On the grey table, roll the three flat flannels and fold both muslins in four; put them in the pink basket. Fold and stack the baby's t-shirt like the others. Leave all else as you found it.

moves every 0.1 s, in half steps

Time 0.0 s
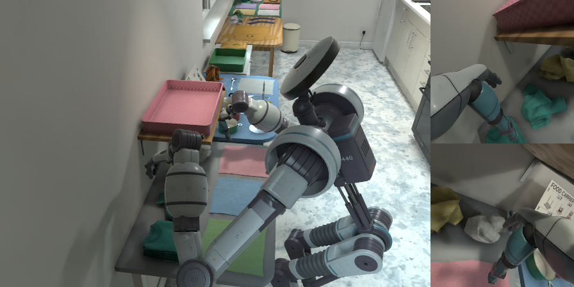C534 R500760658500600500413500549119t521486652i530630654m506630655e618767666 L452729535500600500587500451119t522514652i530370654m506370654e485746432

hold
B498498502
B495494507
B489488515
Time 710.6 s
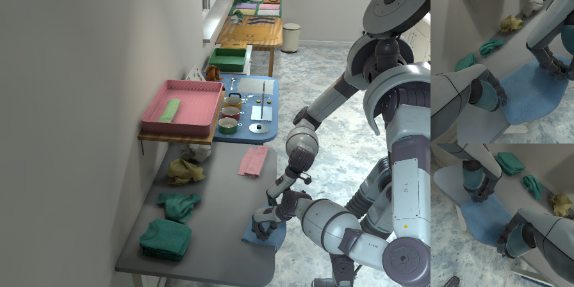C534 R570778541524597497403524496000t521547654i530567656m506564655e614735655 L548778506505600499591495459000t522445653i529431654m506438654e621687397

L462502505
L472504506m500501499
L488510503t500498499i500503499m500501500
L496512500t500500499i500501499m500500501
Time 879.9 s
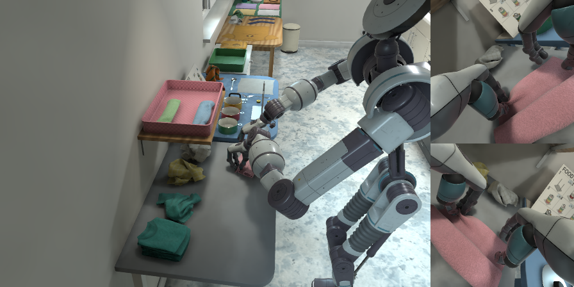C534 R545778661501600500402501520039t522528653i530587655m506588654e666693713 L526782626499600500585501447001t521462653i530440654m506441653e564722496

R490506505502500506500i500501500e498502498
R488504505
R492510503500500502500
R494510502500500502500
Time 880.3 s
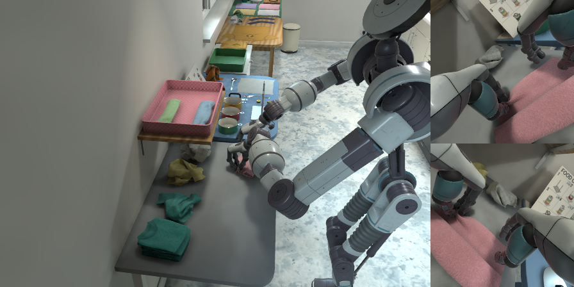C534 R543779662499600501402499520040t522528653i530588655m506589654e666694712 L526782626499600500585501447001t521461653i530440654m506441653e564722496

R498516500
R500518500
R500516500
R500516500
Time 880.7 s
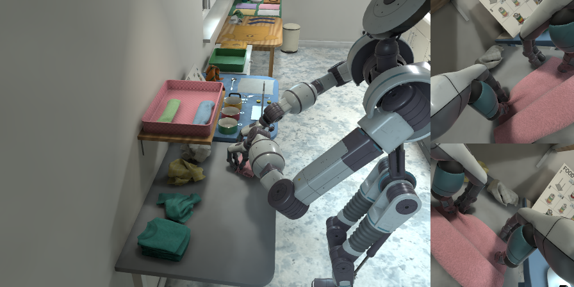C534 R543782662499600501402498520040t521528653i530588655m506589654e666696711 L526782626499600500585501447001t521461653i530440654m506441653e564722496

R498512500
R500508502
hold
R500506502t500500501
Rt500500501
Rt500502500i500497500m500497500
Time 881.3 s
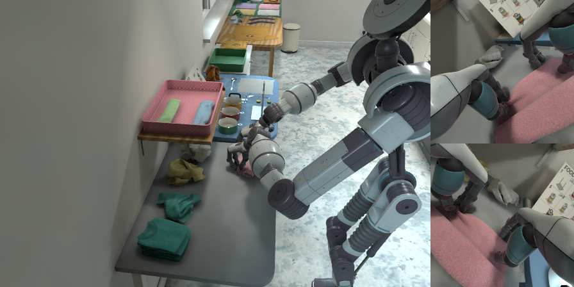C534 R543783661499600501402499520040t521528653i530588655m506589654e666696711 L526782626499600500585501447001t521461653i530440654m506441653e564722496

Rt500505500i500495500m500495500
Rm500495500
Rt500505500i500495500m500495500
Rt500505500i500495500m500495500
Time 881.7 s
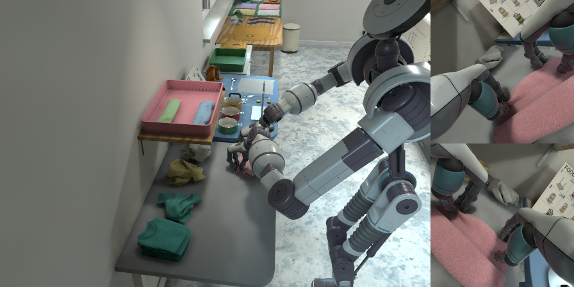C534 R543783661499600501402499520031t521531654i530582655m506582654e666696711 L526782626499600500585501447001t521461653i530440654m506441653e564722496

Rt500506500i500495500m500495500
Rt500506500i500495500m500495500
Rt501507500i500495500m500495500
Rt501501499i500495500m500495500
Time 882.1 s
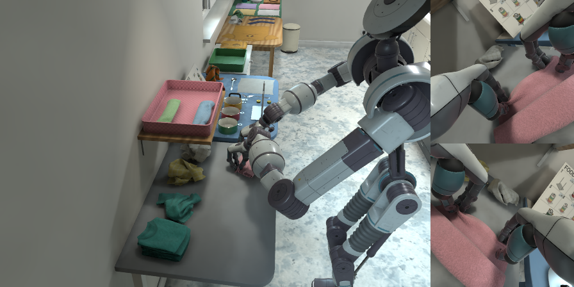C534 R543782661499600501402499520020t521535654i530576655m506575655e666696711 L526782626499600500585501447001t521461653i530440654m506441653e564722496

Ri500495500m500495500
Ri500494500m500495500
Ri500494500m500495500
Ri500494500m500495500
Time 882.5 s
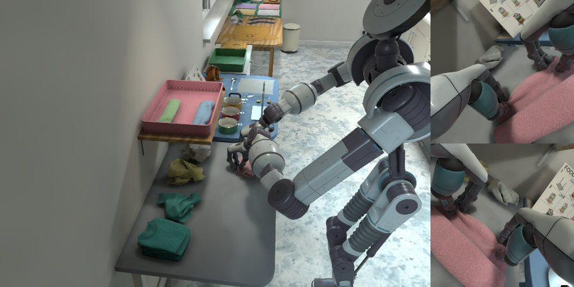C534 R543783661499600501402499520015t521533653i530569655m506569655e666696711 L526782626499600500585501447001t521461653i530440654m506441653e564722496

Ri500494500m500495500
Ri500493500m500494500
Ri500494499m500494500
Rt500503500i500496499m500499499
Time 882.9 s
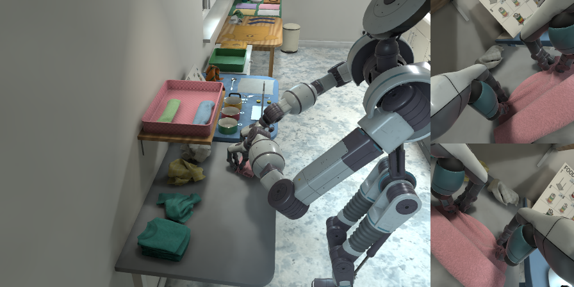C534 R543783662499600501402499520009t521533653i530562655m506562655e666696711 L526782626499600500585501447001t521461653i530440654m506441653e564722496

Rt501508499i500495498m500499499
Rt501512498i500493497m500498498
hold
hold
